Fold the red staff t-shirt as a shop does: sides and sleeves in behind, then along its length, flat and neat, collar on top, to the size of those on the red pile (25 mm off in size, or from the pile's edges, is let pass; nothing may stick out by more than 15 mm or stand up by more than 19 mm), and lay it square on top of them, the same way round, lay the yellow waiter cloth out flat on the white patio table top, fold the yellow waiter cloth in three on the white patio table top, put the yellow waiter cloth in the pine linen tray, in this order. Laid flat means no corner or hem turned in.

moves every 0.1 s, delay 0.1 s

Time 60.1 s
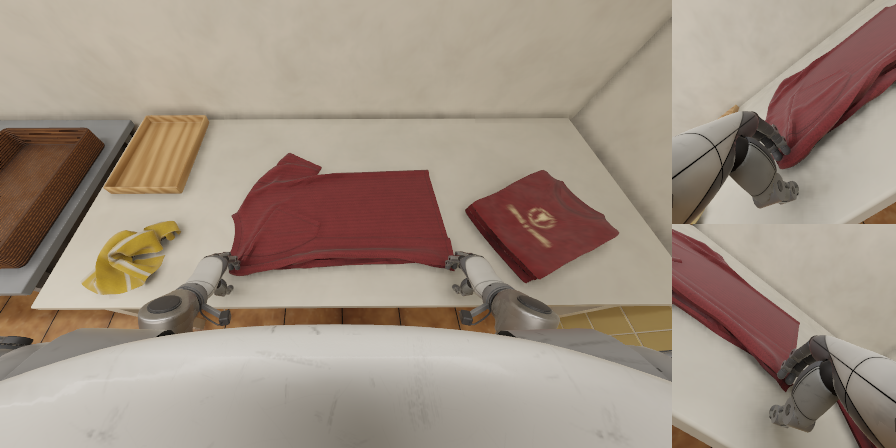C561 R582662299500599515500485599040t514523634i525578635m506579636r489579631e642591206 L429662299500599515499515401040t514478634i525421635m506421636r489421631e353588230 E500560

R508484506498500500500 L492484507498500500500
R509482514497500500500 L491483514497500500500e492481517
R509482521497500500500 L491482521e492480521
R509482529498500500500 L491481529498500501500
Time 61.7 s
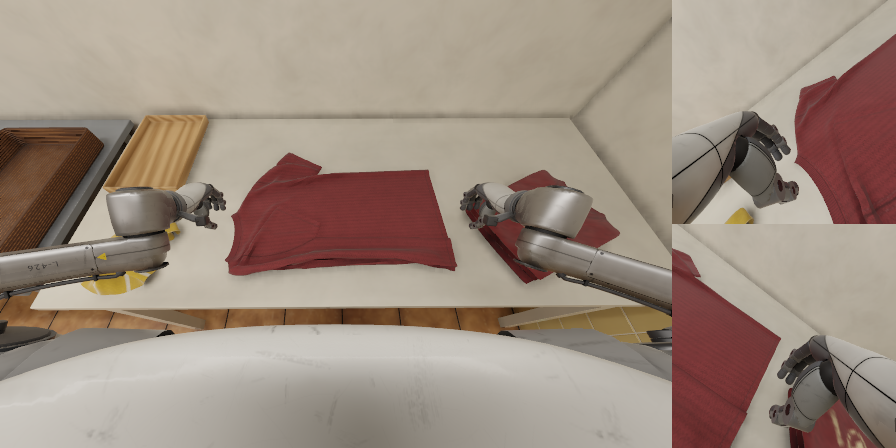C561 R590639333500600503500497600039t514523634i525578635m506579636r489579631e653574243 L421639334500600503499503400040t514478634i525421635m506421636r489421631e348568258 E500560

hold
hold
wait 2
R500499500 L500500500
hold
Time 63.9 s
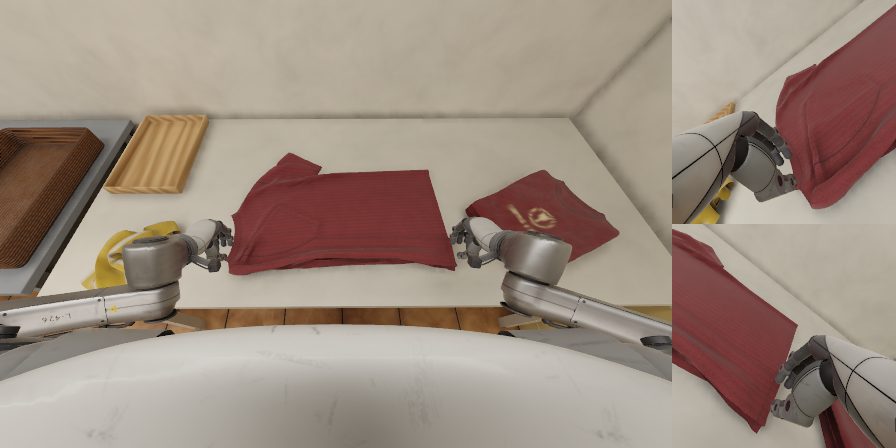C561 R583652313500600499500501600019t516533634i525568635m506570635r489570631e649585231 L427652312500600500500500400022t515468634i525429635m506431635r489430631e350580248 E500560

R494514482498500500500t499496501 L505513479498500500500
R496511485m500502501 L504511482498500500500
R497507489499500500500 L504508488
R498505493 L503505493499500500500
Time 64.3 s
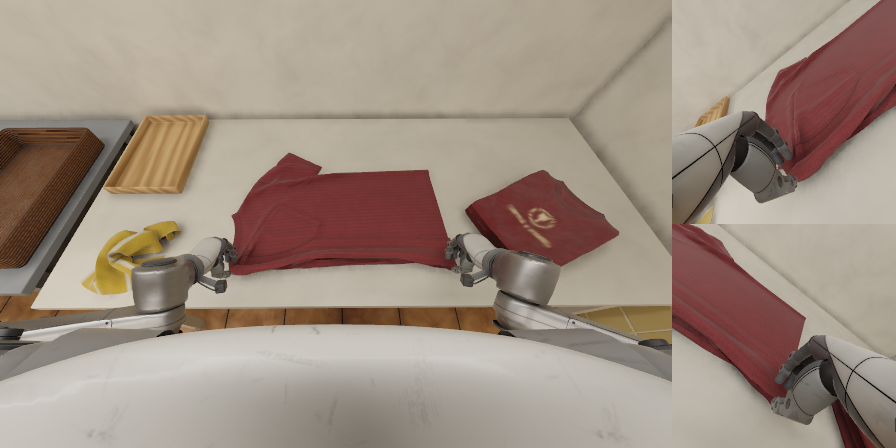C561 R581658306500600497500503600021t516532634i525570635m506569635r489570631e647589227 L429658304500600498500498400022t515469634i525431635m506430635r489430631e351585244 E500560

hold
hold
hold
R500501499 L499502498
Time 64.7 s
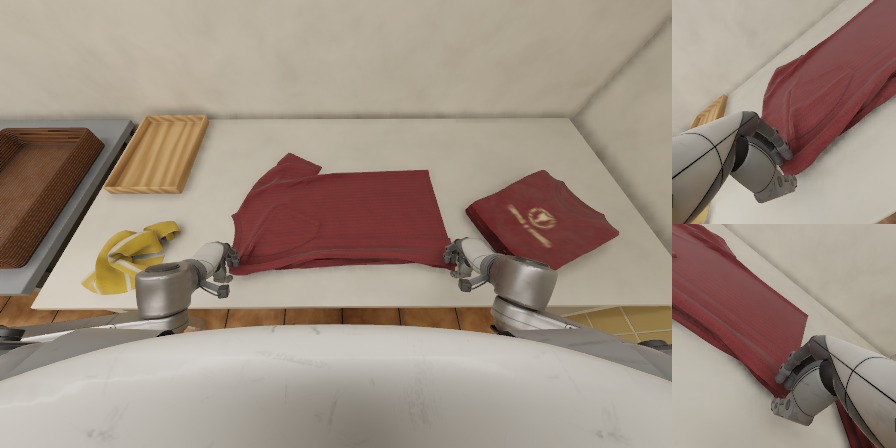C561 R580659305500600497500503600022t515532634i525570635m506570635r489570631e647589226 L430659303500600497500497400022t515469634i525431635m506430635r489430631e351585244 E500560

R500509499 L499510496
R500516499 L500516495
R500516499 L500516496
R500513499 L500512497
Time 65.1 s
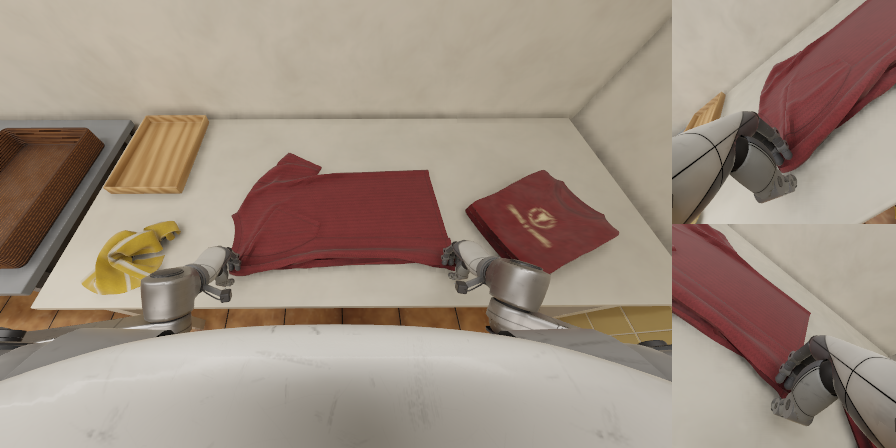C561 R580664305500600497500503600022t515532634i525570635m506570635r489570631e645593225 L429664301500600497500497400022t515469634i525431635m506430635r489430631e352588242 E500560

R500508499 L500507498
R499504499 L500504499
R500504499 L500503499
R500503498499500500500 L500502499499500500500i501499501
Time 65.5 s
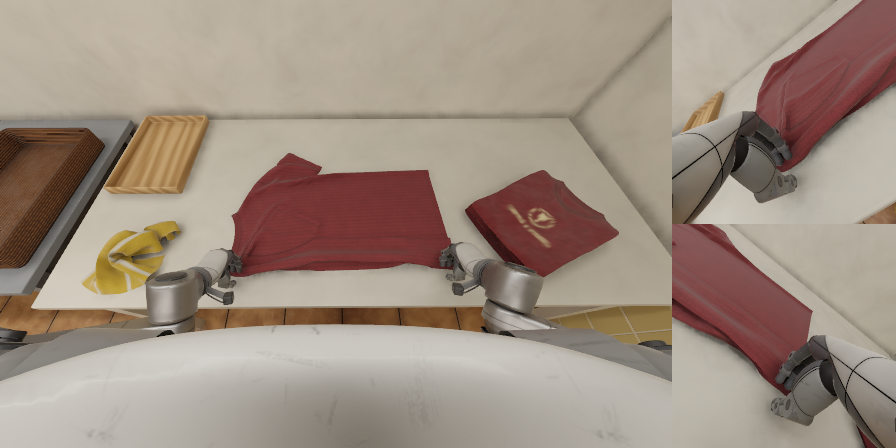C561 R580666305500600497500503600021t515532634i525569635m506569635r489570631e645594225 L429666302500600498500498400022t515469634i524431635m506431635r489430631e353589241 E500560

R500502498i500501501 Lm500499501
hold
Rm500502501r500501500 Li501498501
Lm500499501
hold
Ri501502501m501502501 Li500497500m500498501
hold
Li500497501
Li500497501
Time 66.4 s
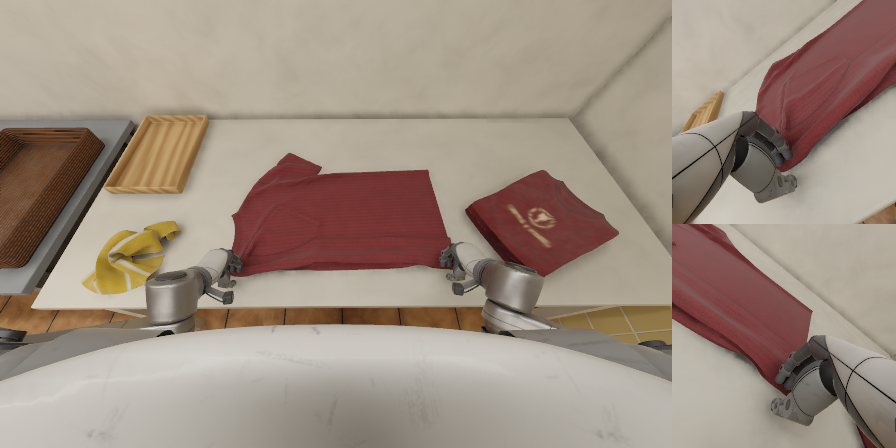C561 R580666305500600497501503600021t515532634i525569636m507569635r489570631e645594225 L429666302500600497500497400022t515469634i525431635m506431635r489430631e353589241 E500560

R501503498m500502501 L499502499
R502503498 L498503499499501500500i501497501m501498501
R504503498 L497503498i501497501
R505502498 L496502498
R505502497 L495502497i500497501
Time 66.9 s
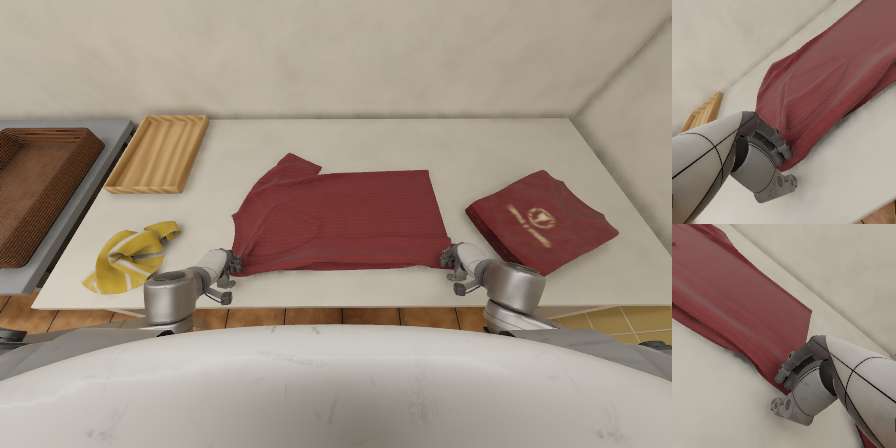C561 R581666305500600497500503600022t515532634i525570636m507570635r489571631e645593224 L429666301501600497499497400023t515469634i525430636m507430636r489430631e352588241 E500560

R504503496499500499500i499502500 L495503497
R504503495 L496503496m499499501
R504502495i499501500m499501500 L496502495
R503502495 L496503494i499500500m499500500
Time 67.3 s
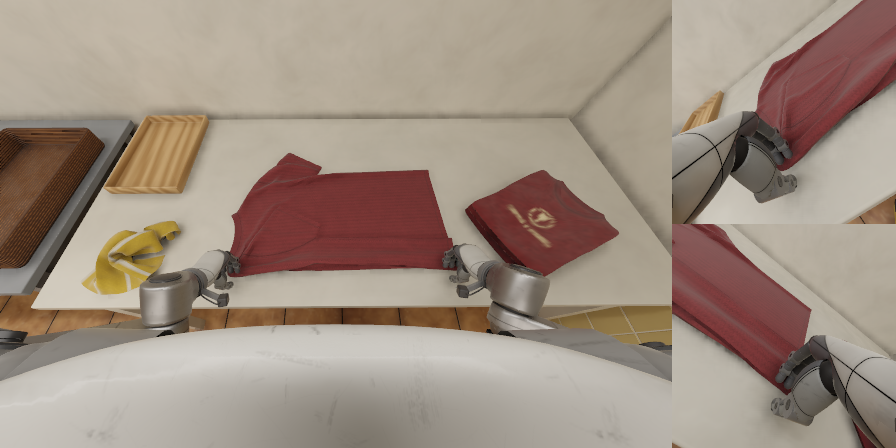C561 R582666304500600497500503600023t515532634i525571636m507571636r489571631e646591223 L427666300501600497499497400024t515469634i525428636m507429636r489430631e352586240 E500560

R502503494i500499500 L497503494
R502503493 L498503493i499502500
R502502493m500499500 L498503493m500501500
R501502494 L498502494i500503499
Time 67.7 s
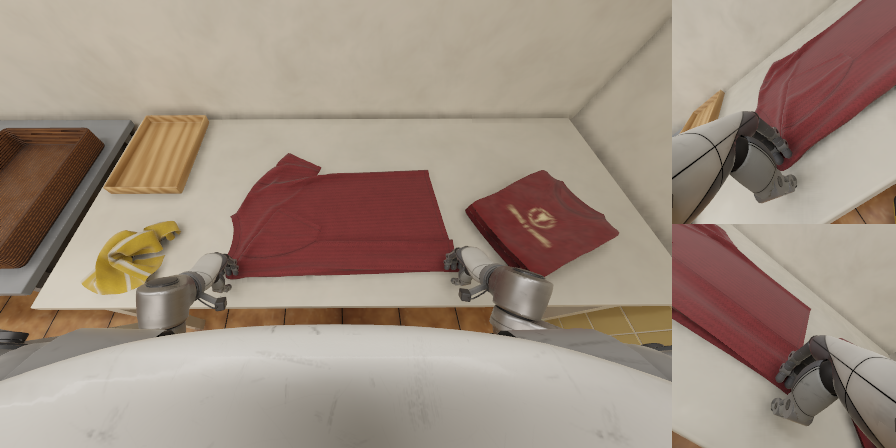C561 R583666302500600497500503600023t515532634i525571636m506571635r489571631e646590221 L427666298500600497499497400024t515469634i525428636m506429636r489430631e351585238 E500560

R501503495i500498499 L499502495
Rm500499500 Li500503499m500501500
Ri500498499 Lm500501500
Ri499498500 Li500503500
hold
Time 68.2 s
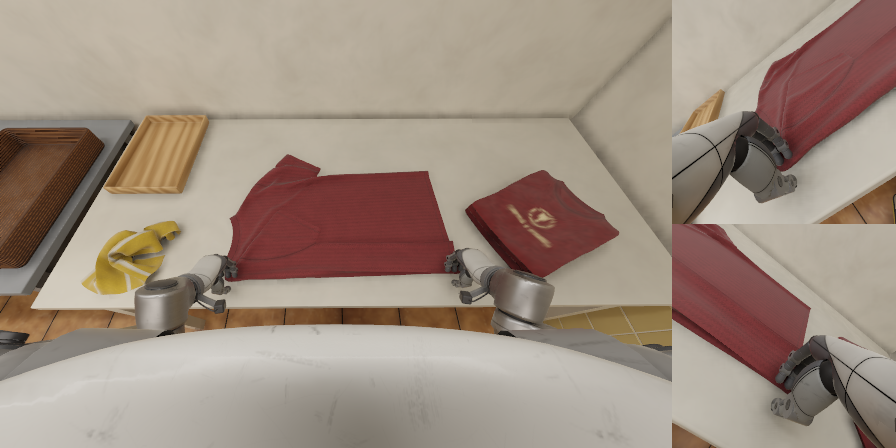C561 R583666301500600497500503600022t515532634i525569635m506570635r489571631e646590220 L427666297500600497499497400022t515469634i525430636m506431635r489430631e351585238 E500560

R501500498t499496500i499503501m501503501r500503500 L499501498t500503501i500499500m500496500r500497500
R501496498t499495500i500505501m501505501r500505500 L499497498t499504500i499496499m500494499r500495500
R501490501i500506500m501506500r500504500 L500491501499499501500i499495499m500493500
R500482507i500505500 L501482509i499496500m500495500
R500478515i500502500m500501500 L501477518i500498500m500499500
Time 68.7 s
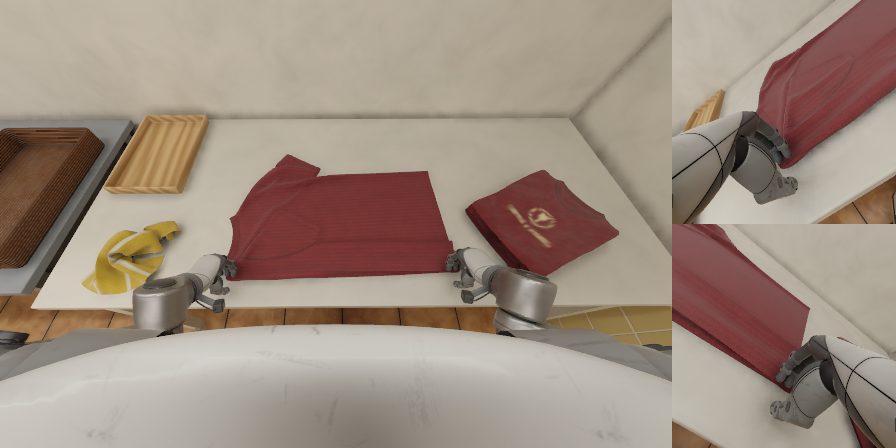C561 R583663301500600496500504600031t515527634i524574635m507575636r489575631e647588222 L427663298500600496500496400031t515473634i524426635m506425635r489425631e351584239 E500560

R499479526500501501500i501500500m499499500 L501479529m500501500
R499483534 L502483537501500500500i501500500e500496528
R498488536501500500500i500499500 L502486540e503499530
R499491535 L503489541501500500500e505503530
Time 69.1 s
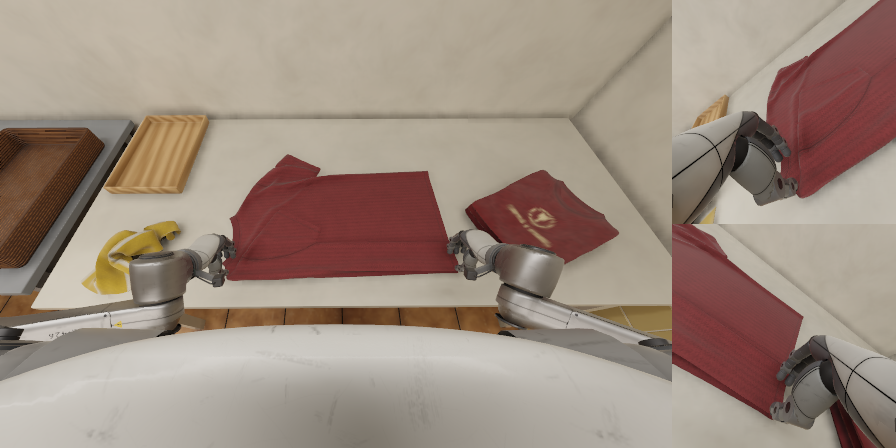C561 R583655314500600496501504600032t515527634i525575635m506575636r489575631e648588234 L427655311500600496500496400032t515473634i525425635m506425635r489425631e351582250 E500560

R499493534502500500500 L506492541502500500500e507506530
R499494532 L507493540
R498495531 L509493540
R498496531501500500500e495506526 L510494540501500500500
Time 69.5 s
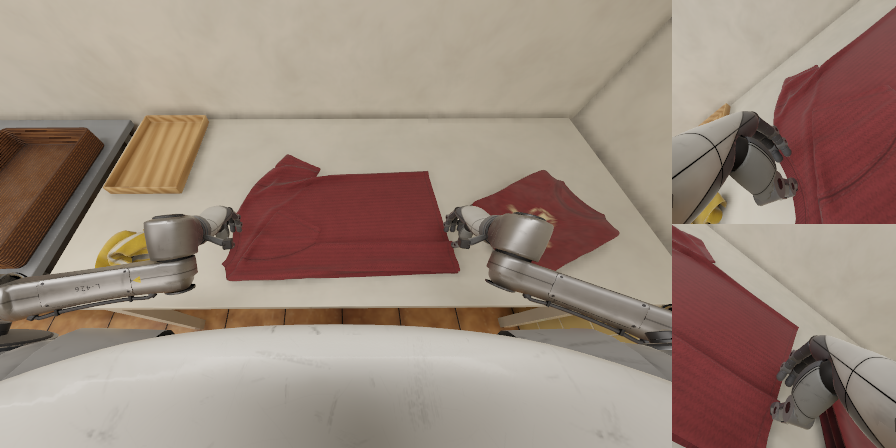C561 R582653328500600498501502600032t515527634i525575636m506575636r489575631e647591245 L430652329499600498500498400032t515473634i525425635m506425635r489425631e355585263 E500560

R498496531e496504525 L511494541
R499496530502500500500e494504524 L512494540502500500500
R499496529 L513495539
R498496528 L514496539
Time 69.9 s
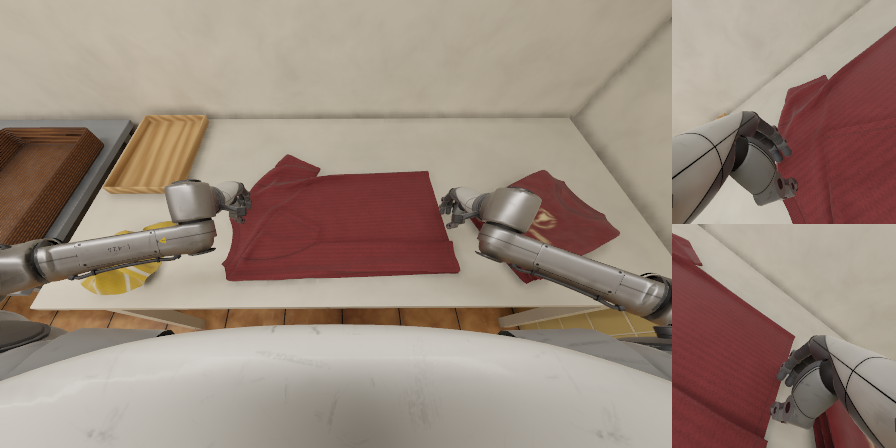C561 R582651342500600499501501600032t515527634i525575635m506575636r489575631e644592255 L435650347499600499500499400032t515473634i525425635m506425635r489425631e361588277 E500560

R498497528 L514496539
R498498529501500500500 L514496539e520504531
R498498529 L514497539502500500500e521502530
R498497529 L514497539
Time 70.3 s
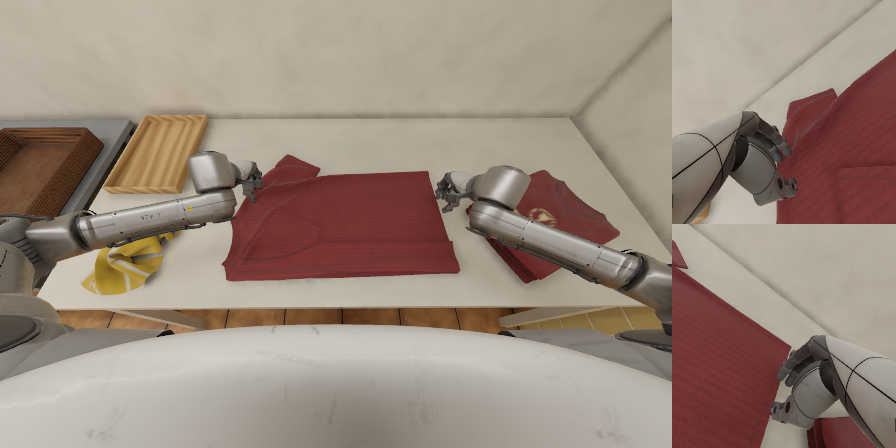C561 R581650355500600499501501600032t515527634i525575635m506575636r489575631e641594265 L441648365499600499500499400032t515473634i525425635m506425635r489425631e370590290 E500560

R498497529 L514497539
R498498529502500500500 L514498539
R498499530 L513499540
R498500531 L512501540
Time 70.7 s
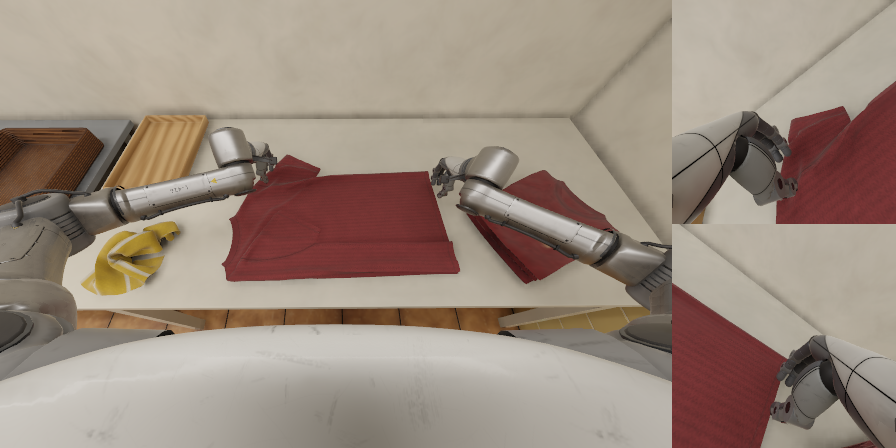C561 R580650368500600500501500600032t515527634i525575635m506575636r489575631e636596274 L448648383499600499500499400032t515473634i525425635m506425635r489425631e380592301 E500560

R498505531 L511506539e527501524
R498511530 L509513537e528503521
R498516528 L508519535502500500500e530507518
R498518526 L508522532
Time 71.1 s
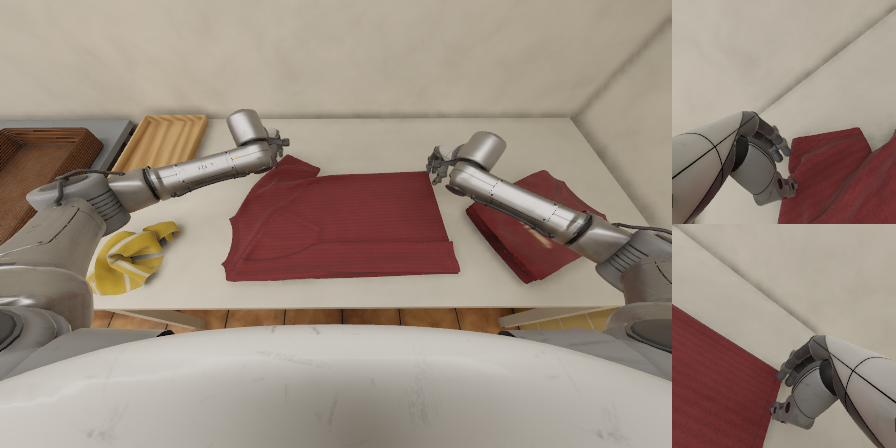C561 R580654382500600500501500600032t515527634i525575636m506575636r489575631e629599283 L453652400499600499499499400032t515473634i525425635m506425635r489425631e393592311 E500560

R498517522 L507521527
R499515518 L506518521
R499510512 L503513514
R499506506 L501507507
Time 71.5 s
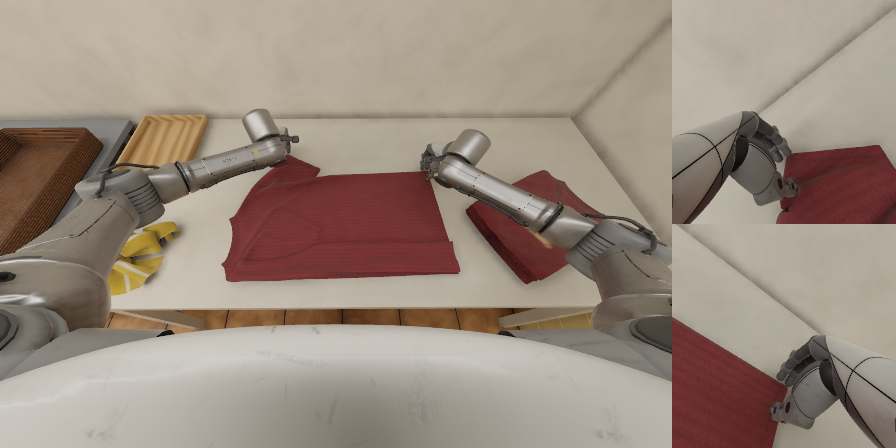C561 R579661392500600500501500600032t515527634i525575636m506575636r489575631e623601289 L456661411499600500499500400032t515473634i525425635m506425635r489425631e403595315 E500560

L499503502
hold
hold
hold
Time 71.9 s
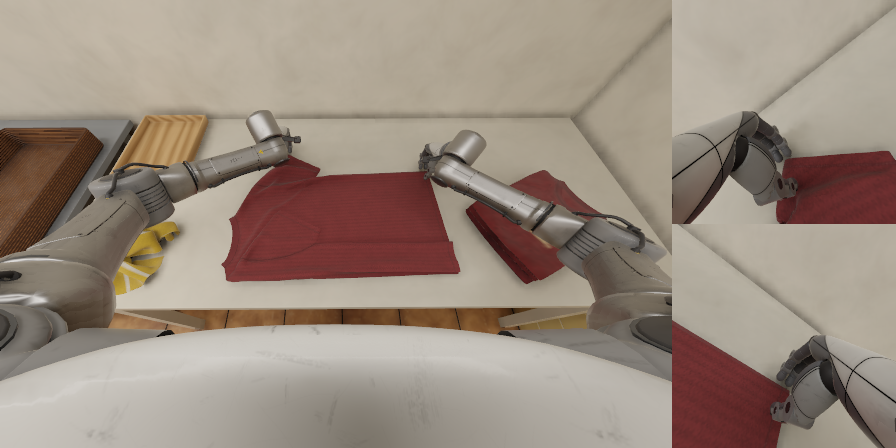C561 R579662393500600501501499600032t515527634i525575636m506575636r489575631e622602289 L456662413499600501499501400032t515473634i525425635m506425635r489425631e405596315 E500560

R500501498 L500501498
R500506496 L500507496501500499500
R499510495501500499500 L499511494
R499508496 L499508496
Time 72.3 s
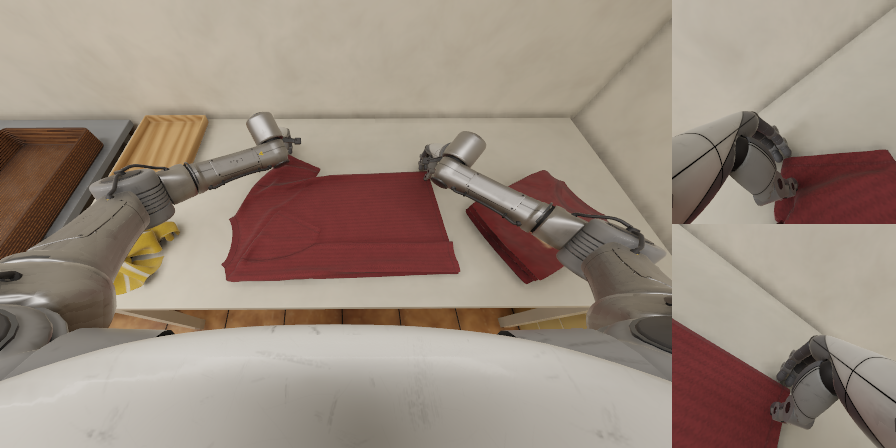C561 R579665392500600501501499600032t515527634i525575636m506575636r489575631e621604288 L456665412500600501499501400032t515473634i525425635m506425635r489425631e404598314 E500560

R499504498 L499504498t500499500r500502500
R500502499 L499503499t500494499i499502500m500501500r500505500
R500503499 L499503499t500492498i499504499m500502499
Lt500492499
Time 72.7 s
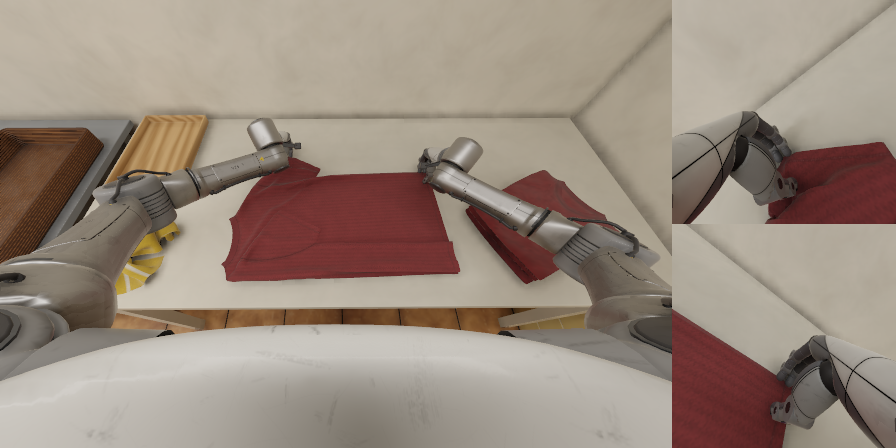C561 R579666392500600502501498600031t515527634i525575636m506575635r489575631e621605288 L456666412500600502499502400029t515471634i525426635m506425635r489428631e405598314 E500560

Lt500496500i500502500m500502500r500502500
Lt499500501i500500501m500500501
R499502499 L500503499m500501501
Rm501500500 Lr500502500
Lt499501500m500501500r500502500
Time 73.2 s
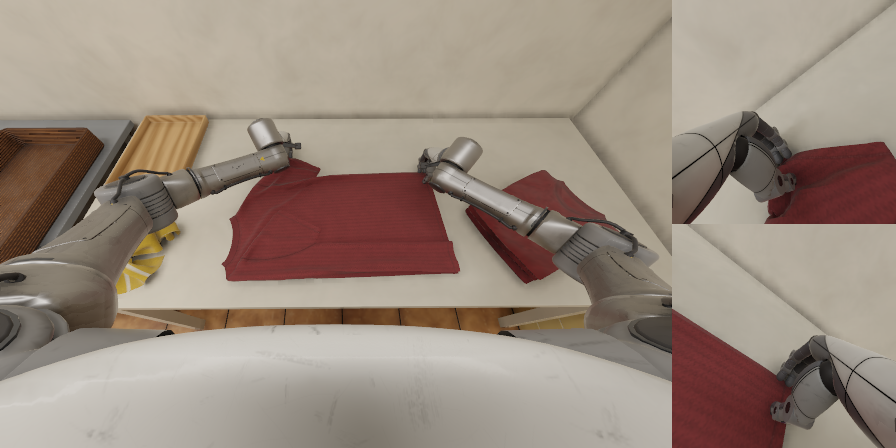C561 R579666392501600501501499600031t515527634i525575635m507575635r489575631e621604289 L456667413500600502499502400023t516467633i524428635m506428635r489432631e405598315 E500560

Rt500499501 Lr500502500
Lt499502500
Rt500501500i500497500m500497500r500498500 Lt500499500i500502499m500501500
Rt501505500i500495500m499495500r500495500 L499503499t500493499i500505499m500503500
Ri500495500m499495500 Lt501486496i500508498m500505499
Rt501505500i500495500m500495500r500495500 Lt501484495i499508498m500505499
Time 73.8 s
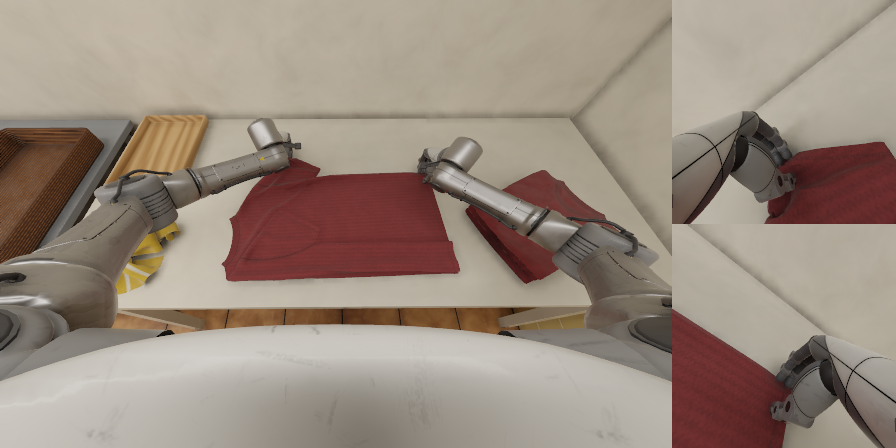C561 R579666392501600501501499600026t515529635i525570636m506570635r489571631e621604289 L456667413500600502499502400014t517462632i524433634m506431634r489433631e405599315 E500560

R500502499t501506500i500495500m500495500r500495500 Lt501487496i499507498m500504499r500502500
Ri500494500m500495500 Lt499493498m500503500
R500501499t501506500i500494500m500495500r500495500 L500502498t499495499i500504499r500502500
Rt501507500i500494500m500495500r500495500 Lt499494498i500505499m500502500r500502500
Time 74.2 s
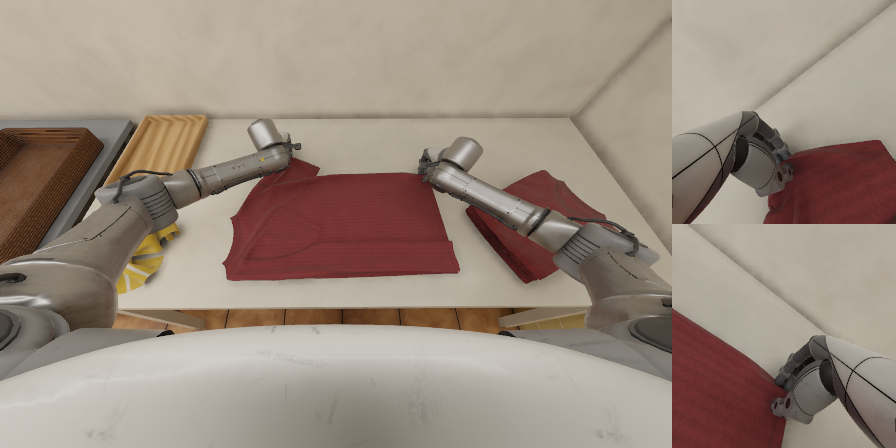C561 R579666392501600501501499600015t516533635i525564636m506564635r489566631e621604288 L456667412500600502499502400002t518454630i524436633m506435633r489435631e405599314 E500560

Rt501507500i500494500m500495500r500495500 L499503499t499494498i500506499m500502500r500502500
R499502500t501507500i500494500m500495500r500495500 L499503499t499493498m500502500r500502500
Rt501508500i500494500m500495500r500495500 Lt500493497i499506498m500502500
Rt501508499i500493499m500495500r500495500 Lt500492497i499507498m500503500r500502500
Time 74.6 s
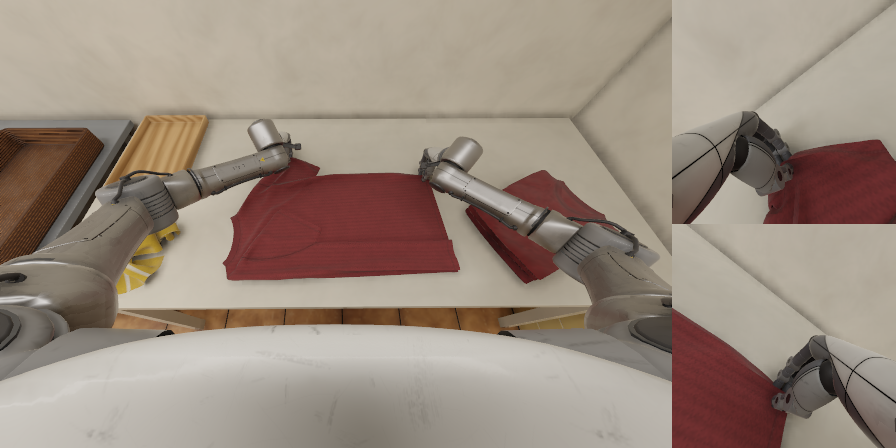C561 R579666392501600501501499600004t516538636i525557636m507559636r489559631e621604289 L456667413500600502499502400001t518454631i524437634m506436633r489437631e405599315 E500560

Rt501504499i500493499m500494500r500495500 Lt500492497
Rm500494499r500495500 Lt500492497
R500503499t502512497i499495498m500498498r500495500 Lt500491497m500503500r500501500
Rt503520494i497492497m500497497 Lt500491497i499507498
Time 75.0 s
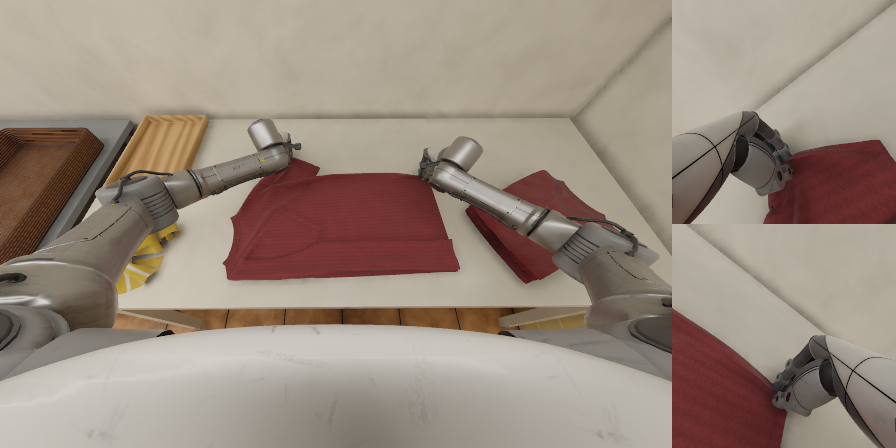C561 R579666392500600502501498600001t516538636i526554635m507555636r489553631e621604289 L456667413500600502499502400000t518454631i524437634m506438633r489439631e405599314 E500560

Rt503527490i496489495m499495496 Lt500491497r500501500
Rt503526490i496487495 Lt500490497i499508498r500501500
Rt503526491 Lt500490496i499508497m500503499r500501500
Rt503526491 Lt500490496i499509497r500501500
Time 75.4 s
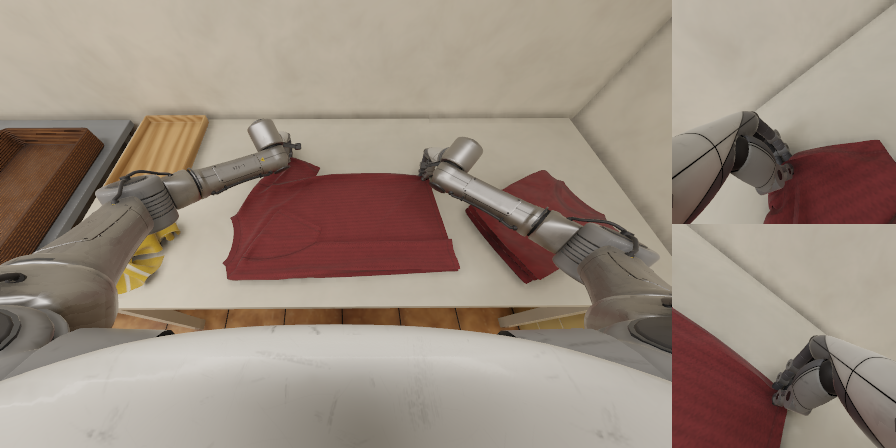C561 R579666392500600502501498600000t517540635i525555636m506556635r489551631e621604289 L456667413500600502499502400000t518454631i524437635m506438634r489440631e405599315 E500560

Rt503526490 Lt500489496m500504499r500501500
Rt503526490 L499503498t500489496
Rt503526490m500493497 Lt500489496
Rt503526490 Lt500489496r500501500
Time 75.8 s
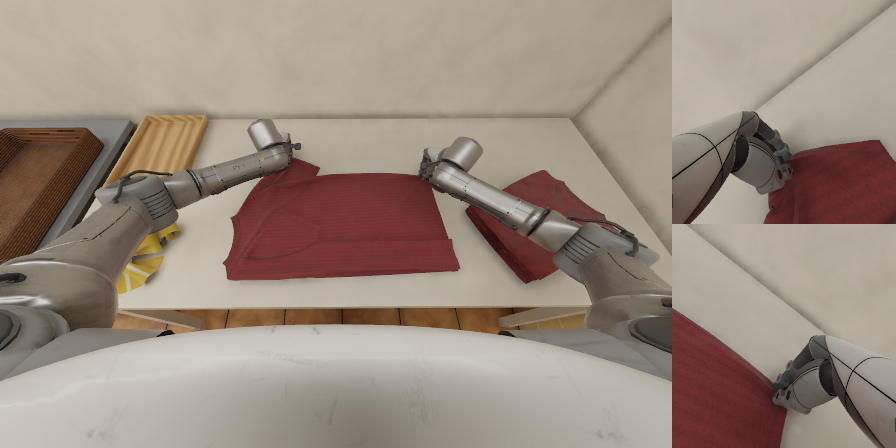C561 R579666392500600502501498600000t517540636i525555636m506557635r489551631e621604288 L456667413500600502499502400000t518454632i524437635m507438634r489441631e405599315 E500560

Rt503526490 Lt500489496
Rt503526490 Lt500489496
Rt503526490 Lt500489496i499510497
Rt503526490 Lt500489496
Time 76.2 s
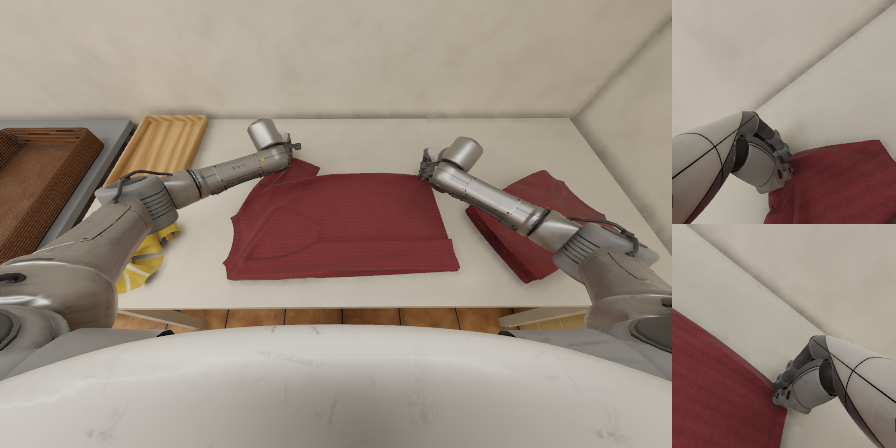C561 R579666392500600502501498600000t517540636i525555636m507556636r489551631e621604288 L456667413500600502499502400000t518453632i524437635m507438634r489441631e405599315 E500560

Rt503526490 Lt500489496
Rt503526490 Lt500488495m500504499
Rt503526490 Lt500488495r500501500
Rt503526490 Lt501488495i499510496
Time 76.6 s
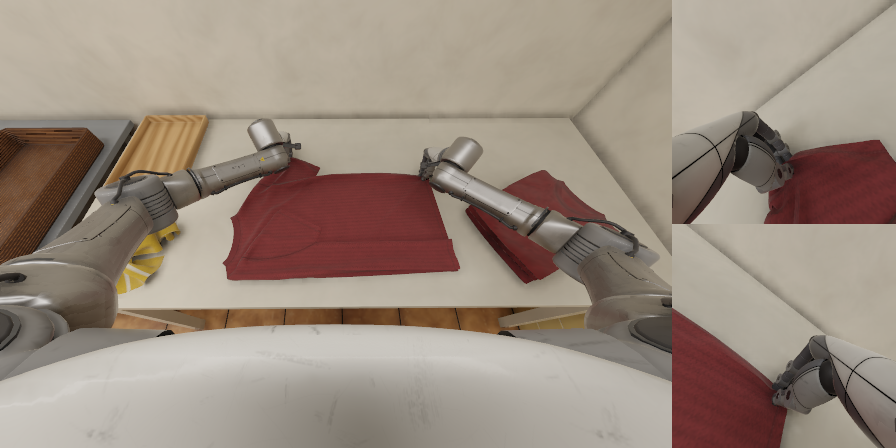C561 R579666392500600502501498600000t517540636i525555636m507556636r489551631e621604288 L456667413500600502499502400000t518454632i524437635m507438634r489442631e405599315 E500560

Rt503526490 Lt501488495
Rt503526490 Lt501488495
Rt503526490 L500502498t501488495
Rt503526490 L500500498t501488495
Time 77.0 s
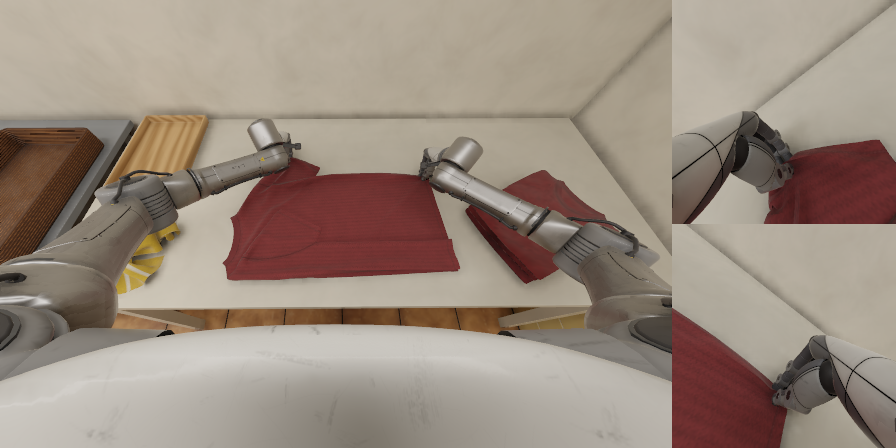C561 R579666392500600502501498600000t517540636i525555636m507556636r489551631e621604288 L456667413500600502499502400000t518453632i525438635m507439634r489442631e405599315 E500560

R500501499t503526490 L499497498t501488495
R500500498501499500500t503526490 L499493498t501488495m499505498
R500498498t503526490 L500488498501500500500t501488495
R500496497501500500500t503526490 L501484498t501488495
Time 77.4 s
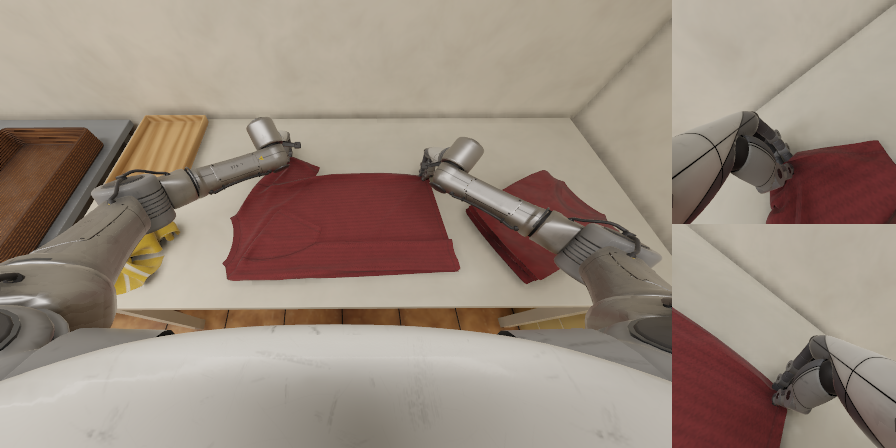C561 R579666391500600502500498600000t517540636i525555636m507556636r489551631e622604287 L456664412500600502499502400000t518454632i525438635m506439634r489442631e404598314 E500560

R500494496t503526490 L500482496t501488495
R500492496502500500500t503526490 L500480495501500500500t501488495
R500492496t503526490 L500479494t501488495
R500492495501500501500t503526490 L501479493t501488495
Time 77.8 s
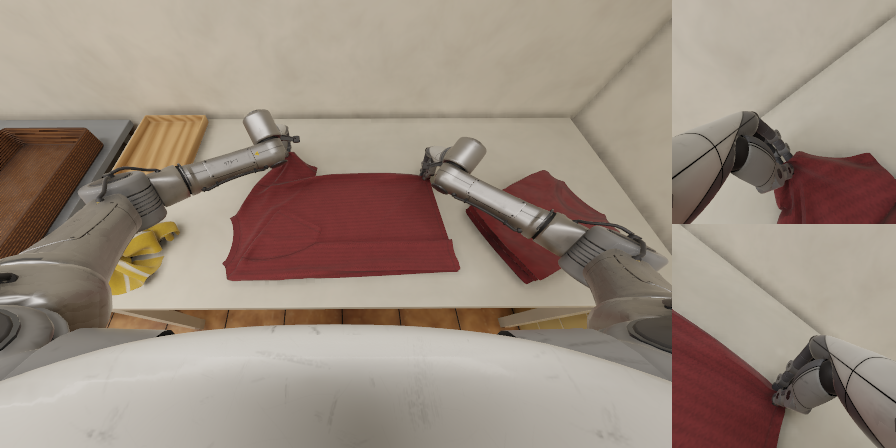C561 R579663390500600504500496600000t517540636i525555636m507556636r489551631e623604286 L456656410500600504500504400000t518454632i525438635m506439634r489442631e400595313 E500560

R500492495501500501500t503526490 L500478493501500500500t501488495
R500492495501500500500t503526490 L500479491t501488495e491491501
R499492494502500500500t503526490 L501480489501500500500t501488495
R500492494t503526490 L500480488501500500500t501488495
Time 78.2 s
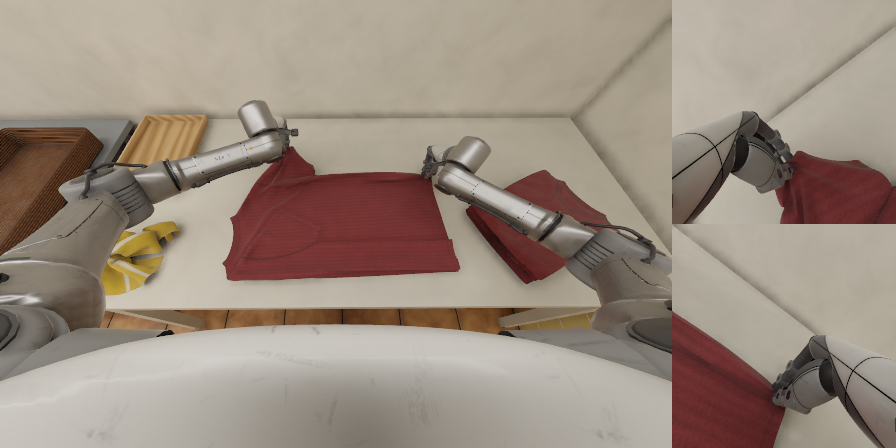C561 R579660388500600506500494600000t517540636i525555636m507556636r489551631e625603283 L457647407500600506500506400000t518454632i525438635m506439634r489442631e395592313 E500560

R500492493t503526490 L500481486t501488495
R500493492501500500500t503526490 L500483485501500500500t501488495
R500494492t503526490 L501483484t501488495
R500494493501500500500t503526490 L500484483501500500500t501488495
